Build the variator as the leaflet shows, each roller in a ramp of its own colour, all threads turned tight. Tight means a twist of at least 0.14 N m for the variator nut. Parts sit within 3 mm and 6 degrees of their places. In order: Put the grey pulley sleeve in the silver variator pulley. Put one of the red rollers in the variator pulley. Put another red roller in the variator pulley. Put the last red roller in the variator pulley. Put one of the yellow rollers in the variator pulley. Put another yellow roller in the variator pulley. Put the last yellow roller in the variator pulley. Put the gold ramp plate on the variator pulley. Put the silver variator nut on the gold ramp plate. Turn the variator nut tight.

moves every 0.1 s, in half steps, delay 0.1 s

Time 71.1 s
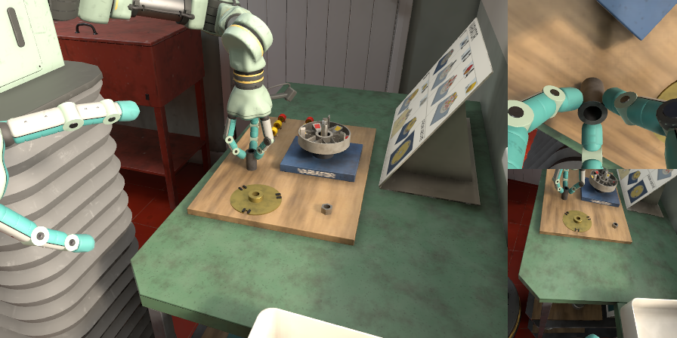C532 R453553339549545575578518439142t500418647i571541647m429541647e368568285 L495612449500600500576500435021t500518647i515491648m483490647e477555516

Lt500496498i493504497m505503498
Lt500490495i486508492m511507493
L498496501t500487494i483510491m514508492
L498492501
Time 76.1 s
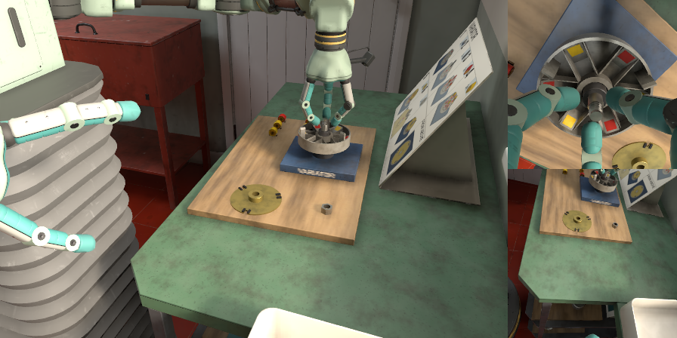C532 R453553339549545575578518439142t500418647i571541647m429541647e368568285 L535595455502600500573498431029t500523646i519489646m480488646e485539506

L453480595498584471500e425502619
L448512607503592467500e407508627
L449526609508594464500
L449538609511592462500
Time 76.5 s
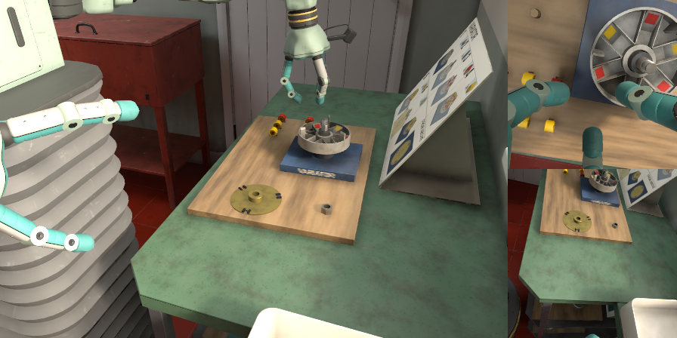C532 R453553339549545575578518439142t500418647i571541647m429541647e368568285 L528590471517598494532489406042t500529647i525485647m475486647e472537527

L450546606516592462500
L450556606519590460500
L451562603523586458500
L452566601527580458500
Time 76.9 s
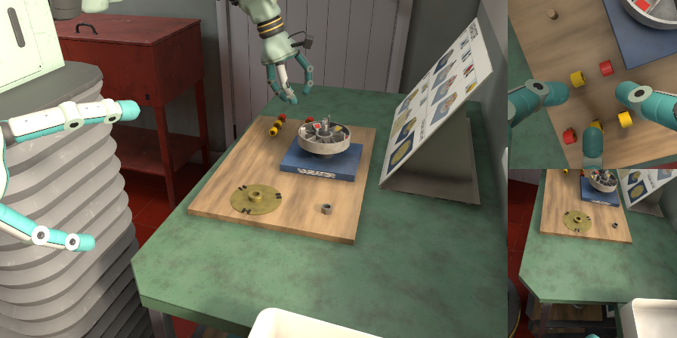C532 R453553339549545575578518439142t500418647i571541647m429541647e368568285 L520598490535593488473498404042t500529647i525485647m475486647e450536547

L458564591528574460500
L475558563522554470500
L492548536513534482500
L502530512504516491500
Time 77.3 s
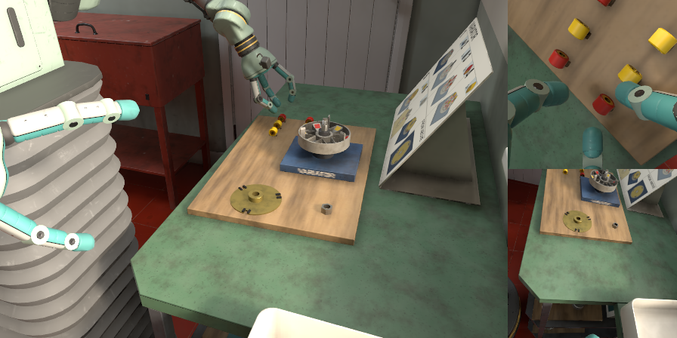C532 R453553339549545575578518439142t500418647i571541647m429541647e368568285 L513610507550585483436523427043t500529647i525485647m475486647e434530555

hold
hold
hold
hold
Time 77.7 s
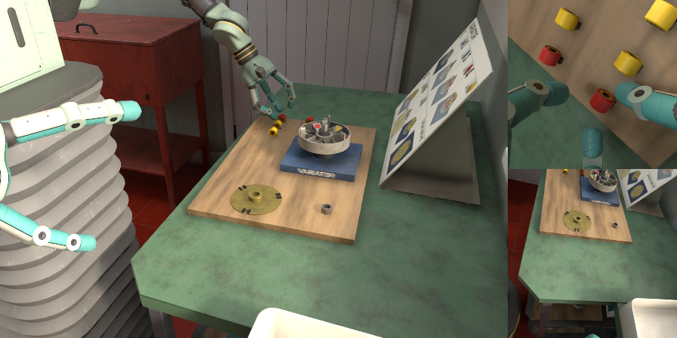C532 R453553339548545575578518439142t500418647i571541647m429541647e369568285 L514614508552583481431527432043t500529647i525485647m475486647e434530555

hold
L505510497502498499500t500496500i496503500m504502500
L509520495t500488500i490506500m511506500
L506520494t500488500i490506500m511506500
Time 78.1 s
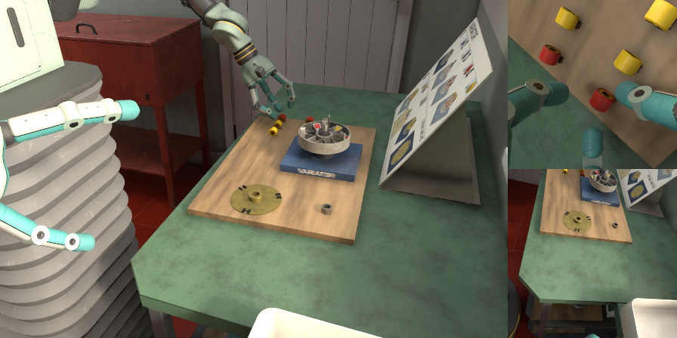C532 R453553339549545575578518439142t500418647i571541647m429541647e368568285 L514614508552583481432527432042t500529647i525485647m475486647e434530555

Lt500487500i489506500m511506500
L499500498t500497499i497502498m504502498
Lt500495497i493504496m508504496
Lt500492495i490506494m511508493
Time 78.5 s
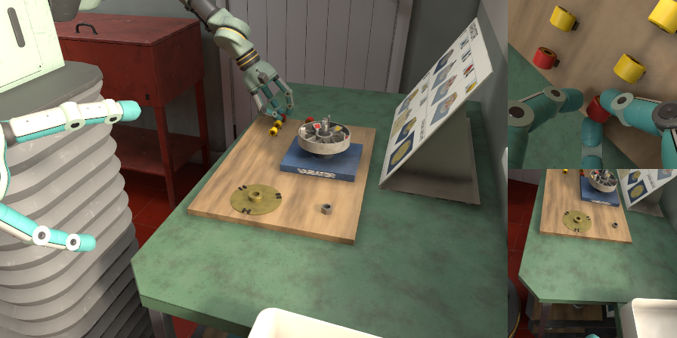C532 R453553339549545575578518439142t500418647i571541647m429541647e368568285 L515617507552583482432528432017t500516647i514491647m486491647e436532555

Lt500489495i488507494m512509493
L498494501i492505496m510509494
L498486501i495503498
L497468499t500493497i498501499m507509495
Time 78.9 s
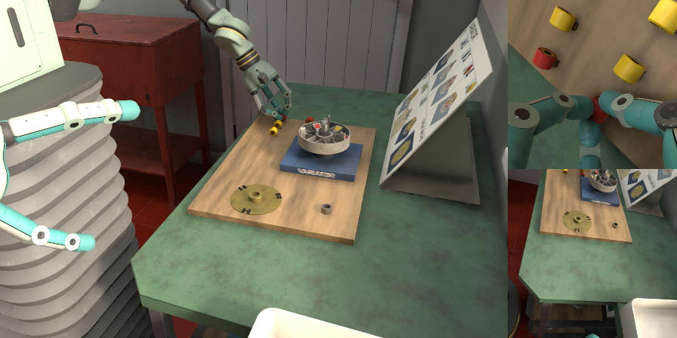C532 R453553339549545575578518439142t500418647i571541647m429541647e368568285 L515617507552583482432528432008t500515646i507496642m489491645e436532554

L498444496498498501500t500494497i501500500m505508496
L502414487497488506500i500500499
L507392476491472514500m504509496
L517396455485450526500
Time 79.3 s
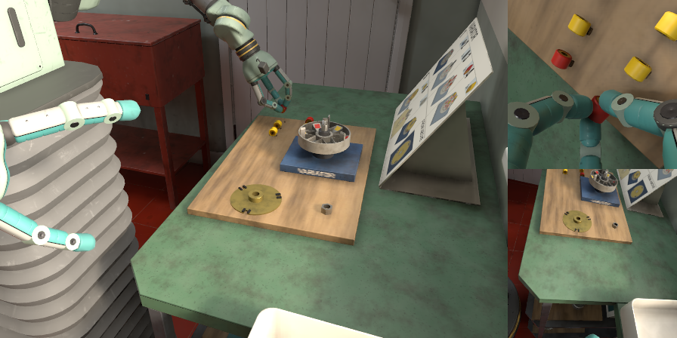C532 R453553339549545575578518439142t500418647i571541647m429541647e368568285 L516609507552584483434526430009t500515646i507496643m489491646e434529555

L525420437479428534500
L529452423480412538500t500492496i497502499m507510495
L530476420481404537500t500491496i496503498m509510494e622540428
L530488420487402534500m509511494e626532412
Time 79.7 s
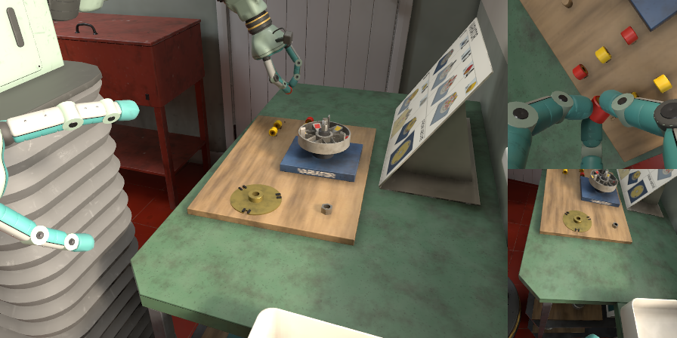C532 R453553339549545575577518439142t500418647i571541647m429541647e368568285 L519594497541591491463508407009t500515646i507496642m488492646e445533550

L531490422491400530500
L529492423496400527500t500490496
L529492423499398523500m509511494
L528494421505398518500
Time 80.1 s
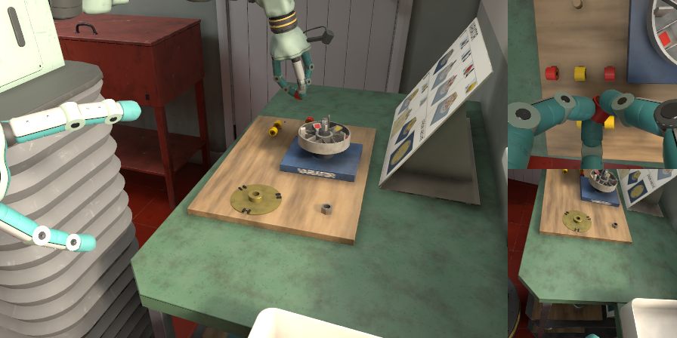C532 R453553339549545575578518439142t500418647i571541647m429541647e368568285 L524593485525597503516499401008t500515646i506497642m488492646e466538534

L528494421508398516500i498501499m509512493e590492372
L529496423514400513500e581470368
L528496429516406509500e569462370
L521508446516428505500e546478396
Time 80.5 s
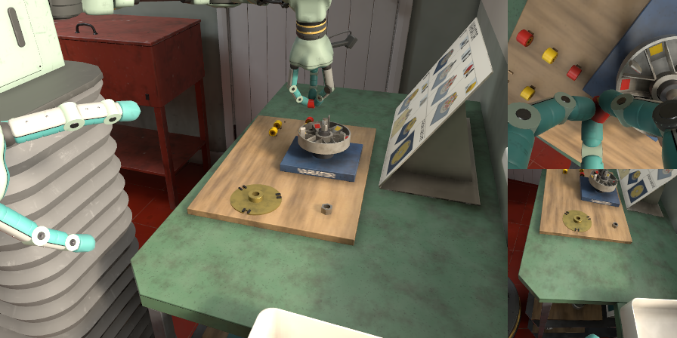C532 R453553339549545575577518439142t500418647i571541647m429541647e368568285 L530593470505598518577508436008t500515646i506497642m487492646e482537513

L512520467512452501500e528498429
L504520486506476499500
Lt500490495i499500500m509513493
hold
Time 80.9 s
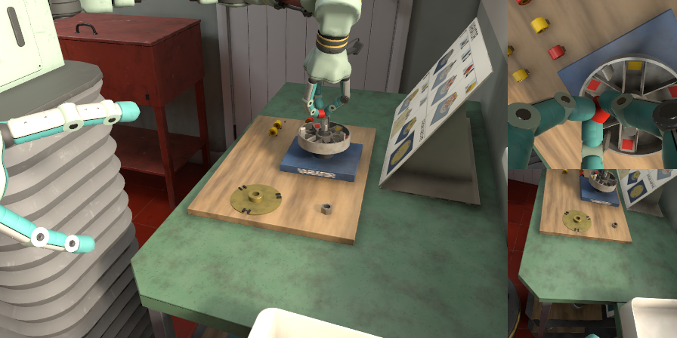C532 R453553339549545575578518439142t500418647i571541647m429541647e368568285 L533595462495596526594514468008t500515646i506497642m487493646e488535499

L498498501
hold
L497500499
L497508499
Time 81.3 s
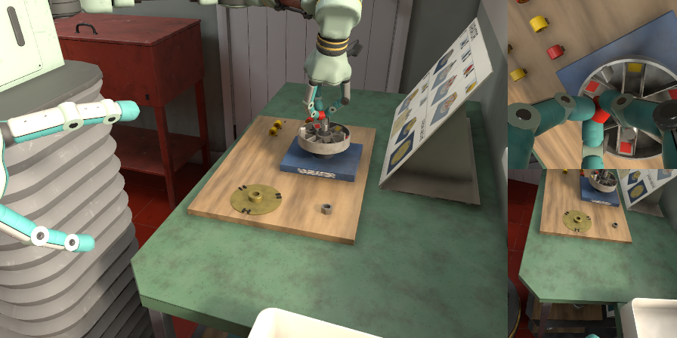C532 R453553339549545575578518439142t500418647i571541647m429541647e368568285 L533596462495596526594513469008t500515646i506497642m487493646e488535498

L496518502
L496524502
L496526502497502499500
L498522501
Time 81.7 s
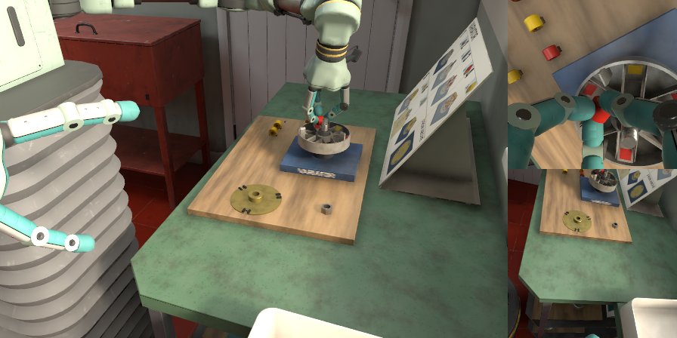C532 R453553339549545575578518439142t500418647i571541647m429541647e368568285 L533599462495596526594513469008t500515646i506497642m487493646e488537498

L498516501
L498510501500500500500
hold
Lt499490495i500501500m508512493
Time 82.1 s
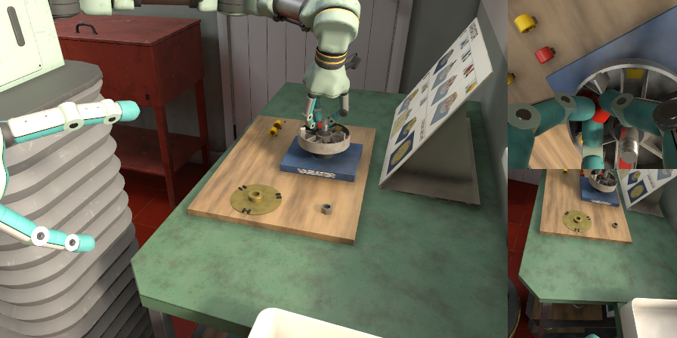C532 R453553339549545575578518439142t500418647i571541647m429541647e368568285 L533602462495597525594513468008t500515646i506497642m487493646e488539499

hold
hold
hold
Lt499492496i500500501m507508495
L498496501t500497499i500500501m502503499
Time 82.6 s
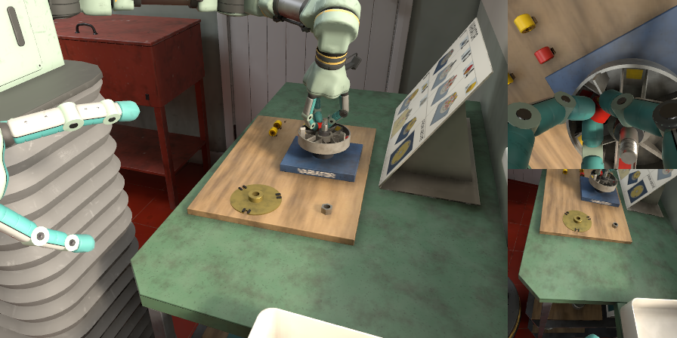C532 R453553339549545575578518439142t500418647i571541647m429541647e368568285 L533603462495597525594513468008t500515646i506497642m487493646e488539499

L496494502t500501500i501500500m499500500
L496490502t500502500i502499500m498499500
L496472502t500503500i503498500m497499500
L498452508498500496500t500504499i504497500m496498499
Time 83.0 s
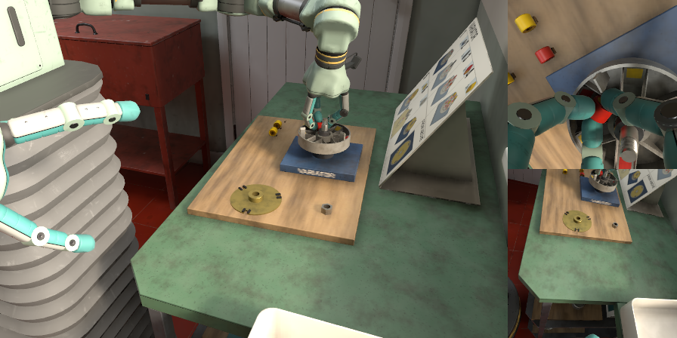C532 R453553339549545575578518439142t500418647i571541647m429541647e368568285 L533602462495597525594513468011t500517647i506497642m486492646e488539499

L494440535490502485500t500512499i514492502m489494500
L488446570478502471500t500510500i515491503
L483482604468504458500i513492504m493496501
L481520621462504450500i508495503
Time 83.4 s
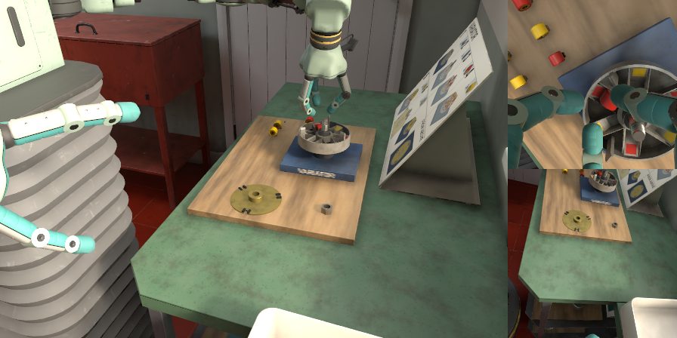C532 R453553338548545575578518439142t500418647i571541647m429541647e368568285 L533593467503598520594503467032t500527646i517490644m478487646e484535509

L483542620464506449500
L484544610465504451500t500501500
L488548597469504455500
L492556586471504459500
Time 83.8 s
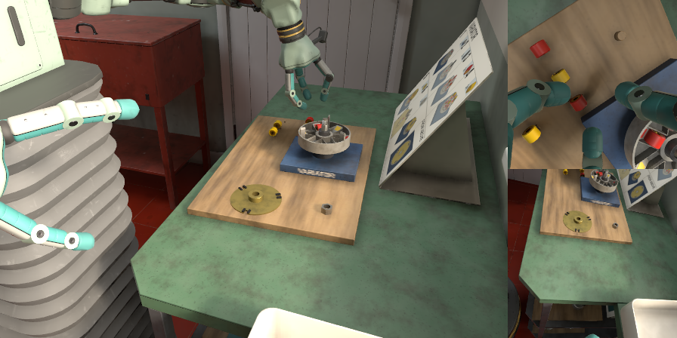C532 R453553339549545575578518439142t500418647i571541647m429541647e368568285 L531599487533594497589468467042t500529646i525486647m475486646e461541538

L494562574474504464500
L498562551480504475500
L503552528488502486500
L505532509
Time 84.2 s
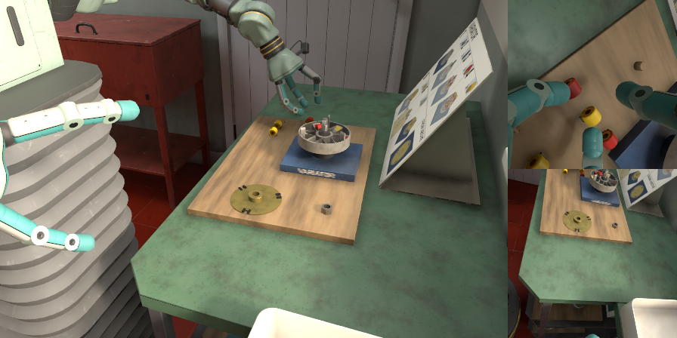C532 R453553339549545575578518439142t500418647i571541647m429541647e368568285 L530609501553583482578444472042t500530646i525485647m475486646e445537550

hold
L498502501501500497500
hold
hold
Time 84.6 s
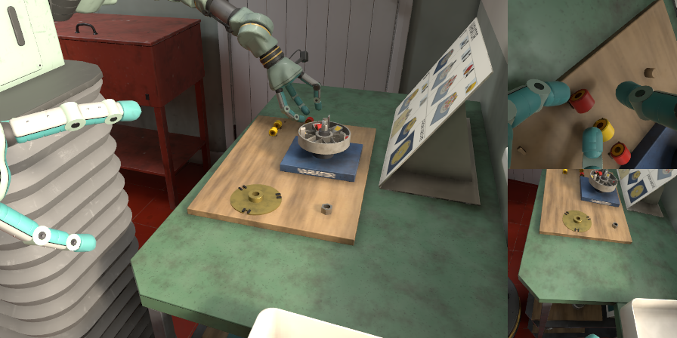C532 R453553339549545575578518439142t500418647i571541647m429541647e368568285 L531614502555581480576442473042t500530646i525485647m475486646e445539550

hold
L505510497t500496500i495503500m504502500
L511522494t500489500i489506500m510506500
L508522494t500489500i489507499m510506500
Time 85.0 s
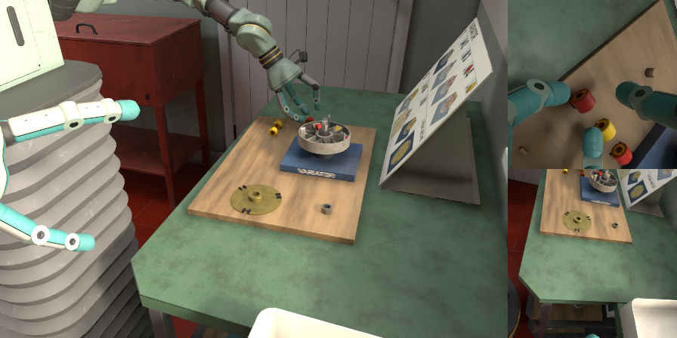C532 R453553339549545575578518439142t500418647i571541647m429541647e368568285 L531614502555581480576441473041t500529646i524486647m476486646e445539550

L503510496t500488500i489507499m510506500
Lt500490500i495503500m505503500
Lt500495500i496502500m505503500
Lt500500499i498500499m502501499
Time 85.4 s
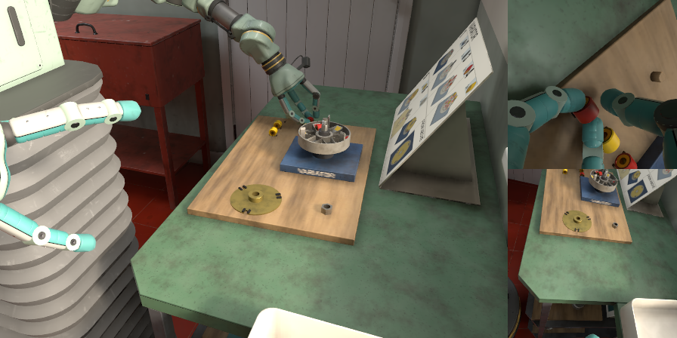C532 R453553339549545575578518439142t500418647i571541647m429541647e368568285 L533617501555581480576441473015t500515647i514493647m485492647e447541549

Lt500499499i494503497m507503497
L500494500t500495497i489505494m511505494
L499486498t500491495i485508491m515507491
L497466499
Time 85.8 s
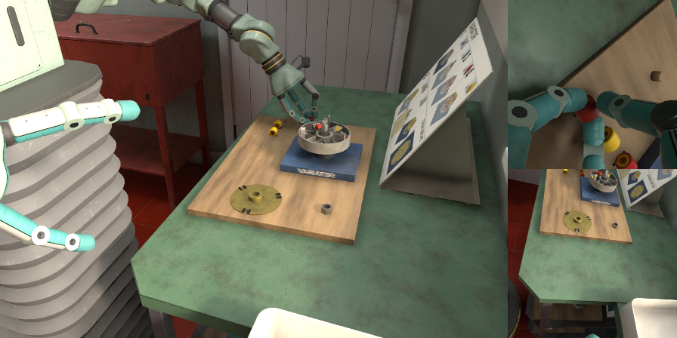C532 R453553339549545575578518439142t500418647i571541647m429541647e368568285 L533617501555581480576441473011t500512645i513495647m486494647e447541549

L496442497501502502500t500494497
L498408488508512502500t500495498i485505493m514505493
L496384471517528507500
L496388446531552511500i485504493
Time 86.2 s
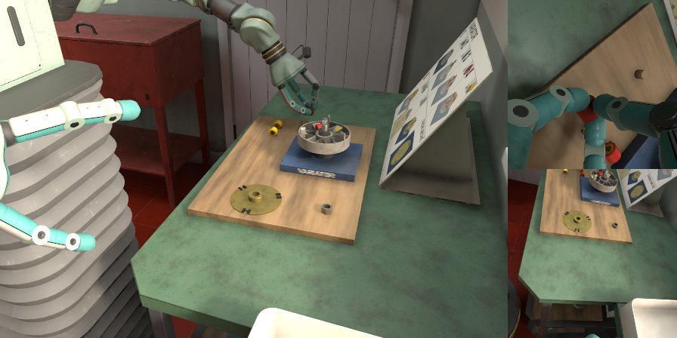C532 R453553339549545575578518439142t500418647i571541647m429541647e368568285 L533609501554582480576442470009t500510644i513496646m487495646e445538550

L494406426540574515500
L493436411542590516500
L494456408541598517500
L493472406536602517500
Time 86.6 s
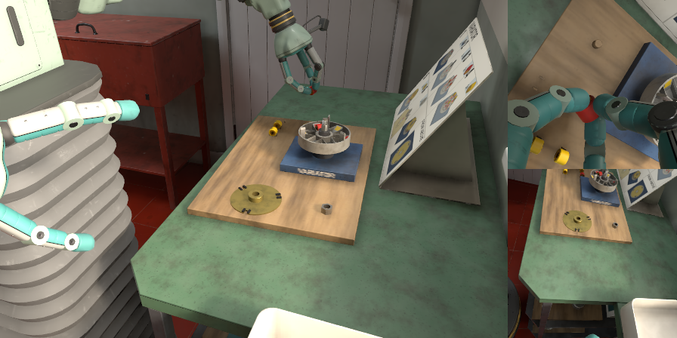C532 R453553339549545575577518439142t500418647i571541647m429541647e368568285 L532592489540590480560458432009t500510644i513496646m487495646e453538545

L493474406530604518500
L491474407524604519500
L491474407517606518500i485504492
L494480408509606518500
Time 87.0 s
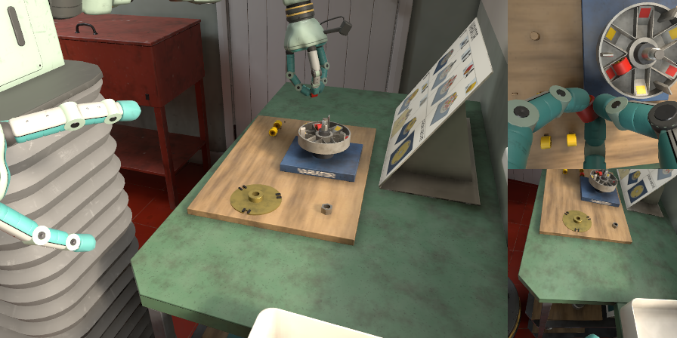C532 R453553339549545575578518439142t500418647i571541647m429541647e368568285 L531588472516597481508479403009t500510644i513496646m487495646e469539531

L494488408505606518500
L494510412498602517500m515504493
L495534419492594515500
L495552444492568511500
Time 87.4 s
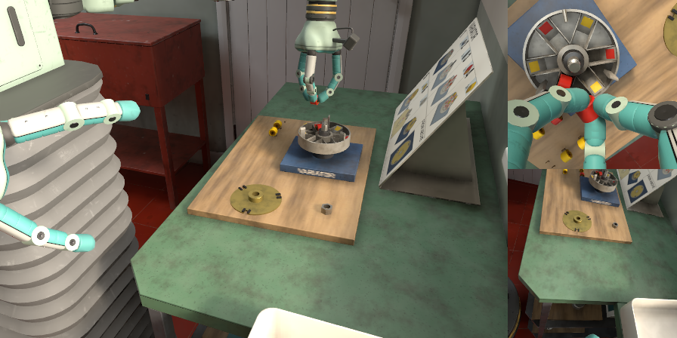C532 R453553339549545575578518439142t500418647i571541647m429541647e368568285 L529586456492598482449480416009t500510644i512496646m487495646e482534513

L496554468495538507500
L497538490
L497516499500504500500
hold
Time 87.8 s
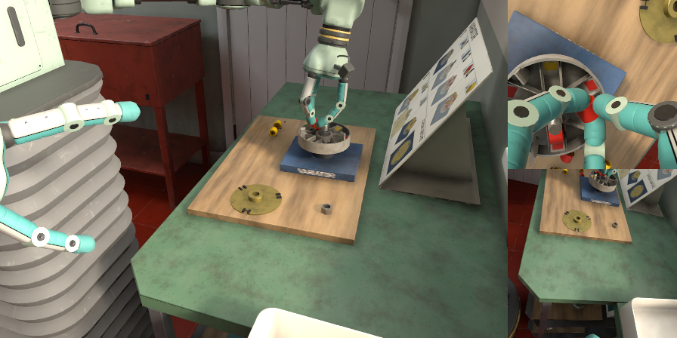C532 R453553339549545575578518439142t500418647i571541647m429541647e368568285 L528595448480596483427474437009t500509644i512496646m487495646e486537503

hold
L498498501499500498500
hold
hold
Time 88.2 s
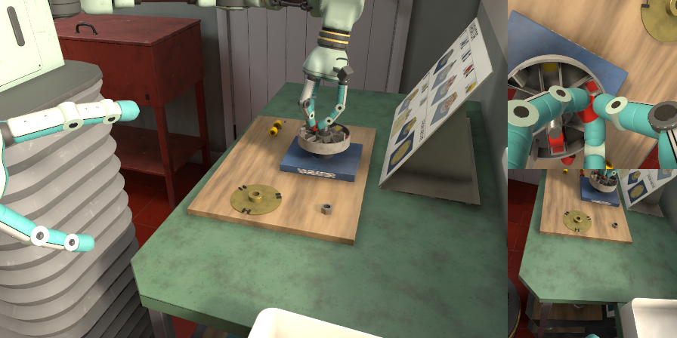C532 R453553339549545575578518439142t500418647i571541647m429541647e368568285 L528596448480597484427474437009t500509644i512496646m487495646e486537503

L499510503
L501520506i484504492
L501528506
L500526504
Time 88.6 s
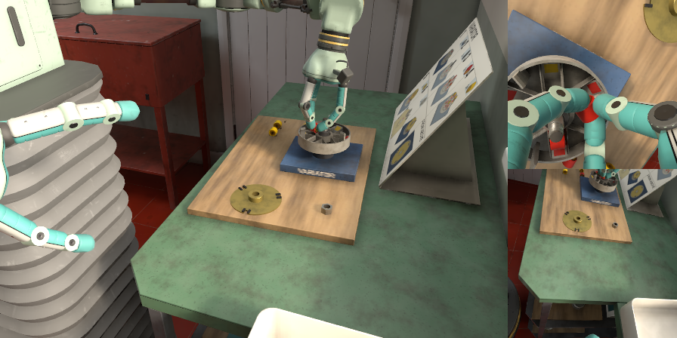C532 R453553339549545575578518439142t500418647i571541647m429541647e368568285 L529598448481597483427474437009t500509644i512496646m487495646e486538504

L499522503t500496498
L498518501
hold
hold
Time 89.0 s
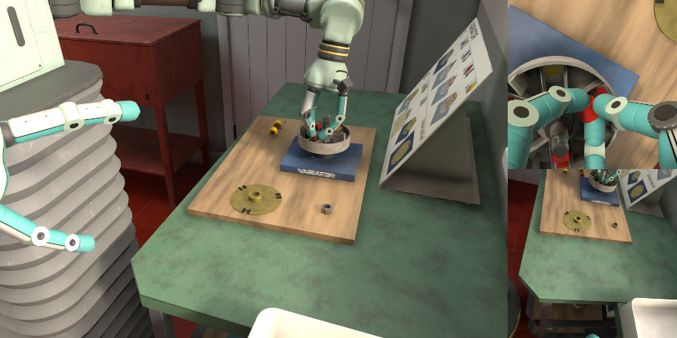C532 R453553339549545575578518439142t500418647i571541647m429541647e368568285 L529602449481597483427474437009t500509644i512495646m487495646e486541503

Lm515503493
Li484503492
hold
Lt500497498i488503494m511503495
Lt500499499i496501498m504501498
L498498501t500501500i501500500m499500500
Lt500502500i502499500m498499500
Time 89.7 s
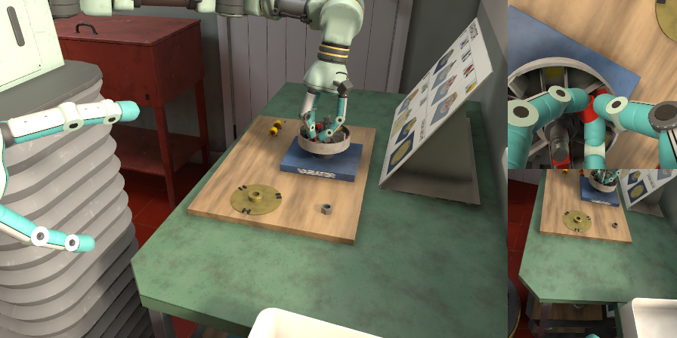C532 R453553339549545575578518439142t500418647i571541647m429541647e368568285 L529603449481597483427474437009t500510644i513495646m487495646e486541503

L498492501t500503500i502498500m497498500
L497474504t500504500i503498499m496497500
L497452506499500498500t500514502i510492500m489492501
L492424520499500489500t500515502m490492501
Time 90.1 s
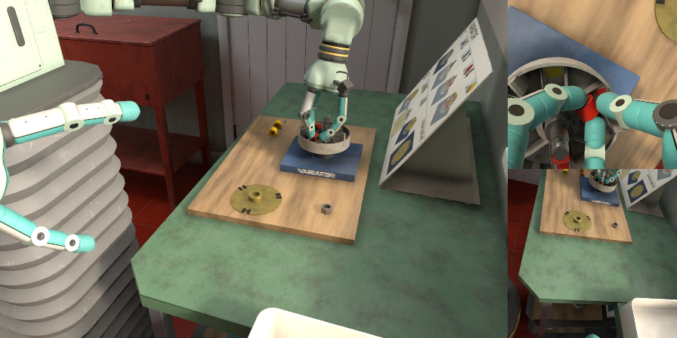C532 R453553339549545575578518439142t500418647i571541647m429541647e368568285 L529602449481597483427474437015t500513644i516494646m484493646e486540503

L487408539499498478500t500512502i508493501e474466562
L480420569498496458500m497497500
L473448594498494442500t500503500
L469486612497494431500
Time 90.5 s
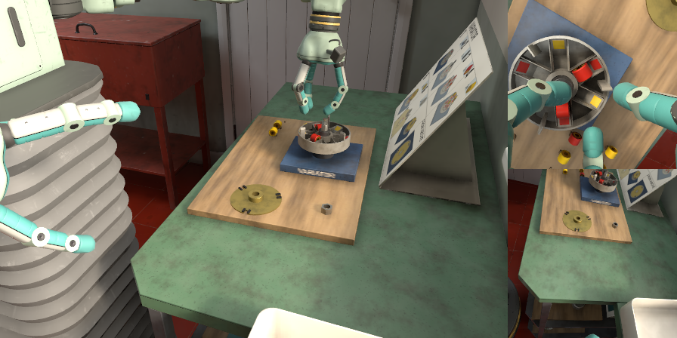C532 R453553339548545575578518439142t500418647i571541647m429541647e368568285 L528589453489598483425481437040t500527646i525487647m475486647e481535514

L469518616497494427500t500501500
L473554603496494434500
L480582581496496446500
L487602552496498463500
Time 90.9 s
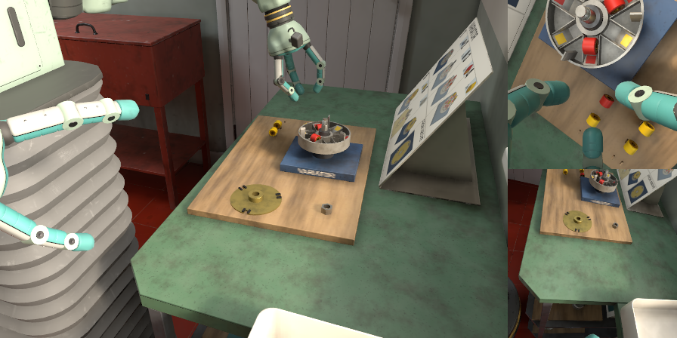C532 R453553339549545575578518439142t500418647i571541647m429541647e368568285 L524590475536591482427516433043t500529646i526486647m475486647e459537540

L495610530497500477500
L500596513
L503574505500500496500
L500542500501500497500
